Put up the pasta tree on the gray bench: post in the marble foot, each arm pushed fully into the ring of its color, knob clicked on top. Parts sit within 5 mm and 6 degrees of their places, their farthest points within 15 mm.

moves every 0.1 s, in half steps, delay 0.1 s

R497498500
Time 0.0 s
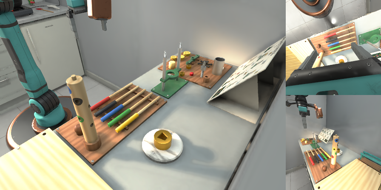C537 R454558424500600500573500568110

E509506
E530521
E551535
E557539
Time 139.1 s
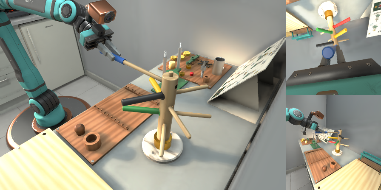C537 R480569395568545442565500576018

R498494501483500480500
R497494503486500483500
R497494503487500485500
R497494503488500486500
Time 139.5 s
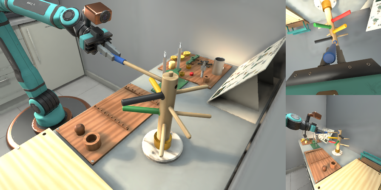C537 R480569395572532439565500576018

R497494503490500488500
R498494501491500489500
R498494501492500491500
R498496501494500492500
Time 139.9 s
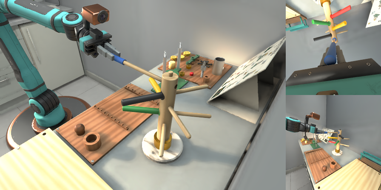C537 R480568395574525437565500576018

R498496501495500494500
hold
hold
hold
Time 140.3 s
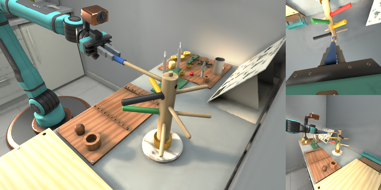C537 R480568395575520437565500576018

hold
R500496500
R503498497
R508498494
R514498488
R521498482
R529500475
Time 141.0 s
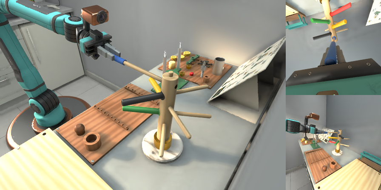C537 R481568395575520437565500576019

R533500474
R538500470
R536502472
R529502475
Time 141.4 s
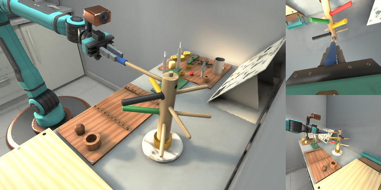C537 R483568393574520436565500576018

hold
hold
hold
R534500471
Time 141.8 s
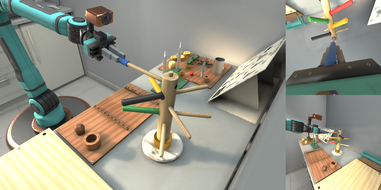C537 R485568392575520437565500576018

R552502456
R570502440
R576504432
R579504430
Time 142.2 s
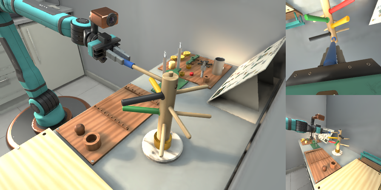C537 R491568387575520437565500576018

R582504430
R583504430
R583504430
R576502435
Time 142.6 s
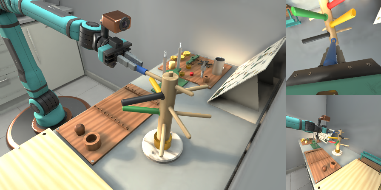C537 R500569379575520437565500576018

R569502442
R556502452
R547500460
R541500465
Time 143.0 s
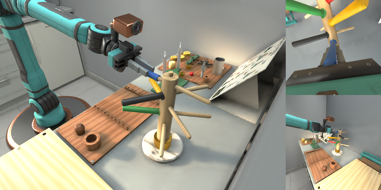C537 R510570370575520437565500576018

R538500468
R531500474
hold
hold
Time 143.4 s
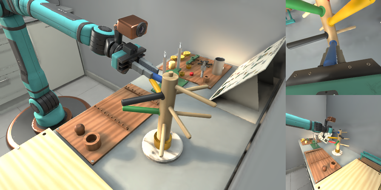C537 R512570368575520437565500576018

R523500481
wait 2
R511498491
R500496500500500500527
R495496504
R494496505
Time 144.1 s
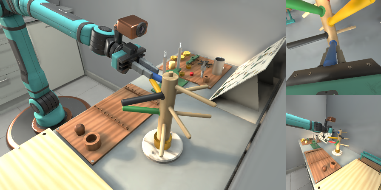C537 R512570368575520437565500576030

hold
hold
hold
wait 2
R483482511500500500513
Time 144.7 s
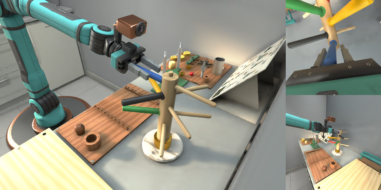C537 R512570369575521437565500576045

R467466523
R451456531
R443458532501500502500
R450470524504500505500
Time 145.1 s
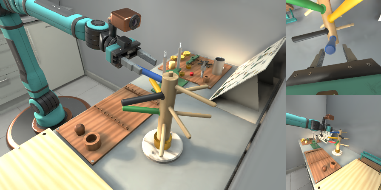C537 R507565372575521437565500576058

R457480518505500506500
R463490513506500508500
R462494511508500509500
R458498509509500511500
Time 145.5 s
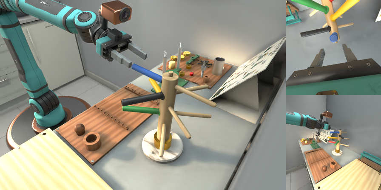C537 R500562375574525437565500576058

R450502509512500514500
R439512505514500517500
R429524503517500520500
R415546502521498524500
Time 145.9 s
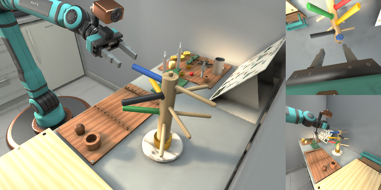C537 R491563376571535439565500576058

R402566499525498529500
R398586494530498532500
R400598493531500534500
R403606493531500537500
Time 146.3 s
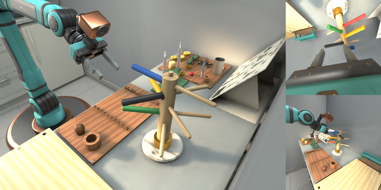C537 R475575375564555446564500577058

R406610493531500537500
R407612494531500537500
R408614496531500537500
R409616497532500538500
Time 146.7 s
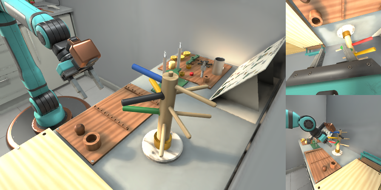C537 R459594374551575458564499577058

R413618499532500538500
R420616501531502537500
R429612502528502534500
R447596502523500530500
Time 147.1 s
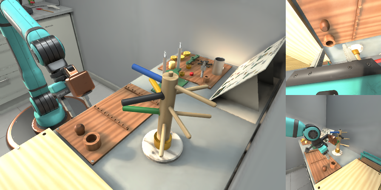C537 R445614374533591474564499577058

R464576501516500523500
R481546503510500515500
R490522503506500508500
hold
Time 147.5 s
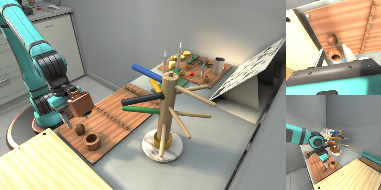C537 R440627374521596483564500577058

R498500501
hold
hold
hold
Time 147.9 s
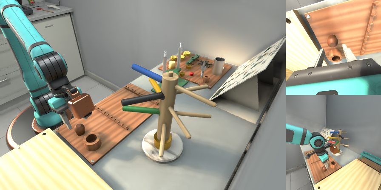C537 R439627374520597484564500577058

R497520503
R495542504498502501500
R495556504
R497556503
R500538503
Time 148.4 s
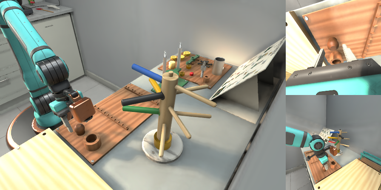C537 R439633374520597483565500576058

R500522503
hold
hold
hold
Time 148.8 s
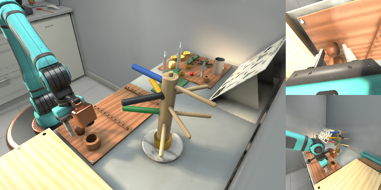C537 R439638374519597483565500576058

R500498500500500500460
R500498500500500500460
R498498501500500500460
R498498501500500500490
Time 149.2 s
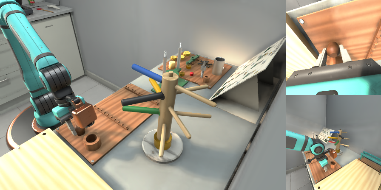C537 R439638374519597483565500576040

R498498501500500500490
R498498501500500500490
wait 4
R503474500
R507446499
R522414495
R536394493
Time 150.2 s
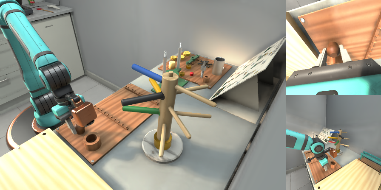C537 R440635374519597483565500576040

R552384487
R564382485
R572386483
R579388482
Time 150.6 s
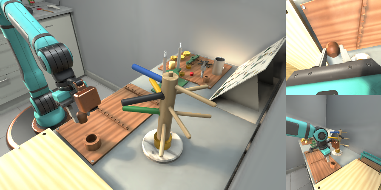C537 R446620373519597483565501576040

R584392481
R585394480
R588396480
R590396479500500497500
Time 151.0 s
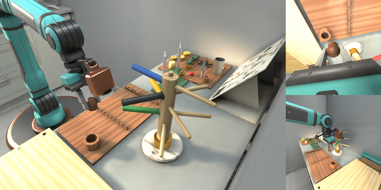C537 R461599369519597483565501576040

R591398480
R590398479
R590398479
R591400480
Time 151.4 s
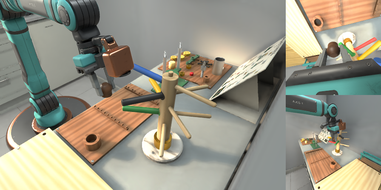C537 R477582365520597483565500576040

R595404482
R602412484
R610422488
R617434490
